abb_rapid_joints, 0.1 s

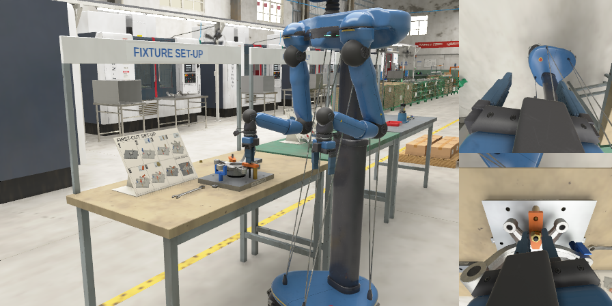R joints 6 -16 124 0 -108 -132, 327 -241 971, -1 0 -100, 81 59 -1, 26. L joints 4 -31 141 0 -110 -4, 235 226 1013, 0 0 -100, 0 -100 0, 94. Torso joints 828. Base. Camera 1338 1571 1432, -43 -88 -20, -90 44 -1
T_ROB_R: MoveAbsJ [5.7,-16.0,123.7,-0.2,-108.0,-132.1], vmax, fine, tool0;
T_ROB_R: g_MoveTo 26.1;
T_ROB_L: MoveAbsJ [3.8,-31.2,141.2,0.0,-110.0,-3.8], vmax, fine, tool0;
T_ROB_L: g_MoveTo 94.0;
Set_torso [827.9];
Set_base [0.0,0.0,0.0];

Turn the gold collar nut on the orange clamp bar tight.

T_ROB_R: MoveAbsJ [5.7,-16.0,123.6,-0.2,-108.0,-132.1], vmax, fine, tool0;
T_ROB_R: g_MoveTo 0.2;
Set_base [0.0,-0.1,0.0];
